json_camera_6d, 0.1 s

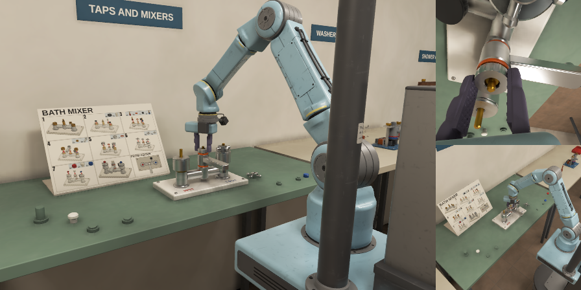R -35 11 1162, -1 98 21, 91 10 -40, 34. Base. Camera 397, 1 -98 -21
{"arm": {"position": [-0.035, 0.011, 1.162], "rotation": [0.413, -0.188, 0.891, 0.911, 0.101, -0.400], "gripper": 0.034}, "base": [0.000, 0.000, 0.000]}

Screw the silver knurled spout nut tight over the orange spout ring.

{"arm": {"position": [-0.040, 0.012, 1.157], "rotation": [0.740, -0.134, 0.659, 0.672, 0.168, -0.721], "gripper": 0.001}, "base": [0.000, 0.000, 0.000]}
